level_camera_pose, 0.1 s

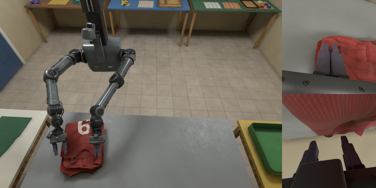R -540 1045 374, 15 62 -77, 98 0 19, 48. L -295 1052 365, 4 59 -81, -100 0 -5, 6. Base. Camera 1937, 0 76 65, 100 0 0
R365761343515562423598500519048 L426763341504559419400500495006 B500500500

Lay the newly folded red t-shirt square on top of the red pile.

R365764342515562423598500519048 L426763341504559419400500495003
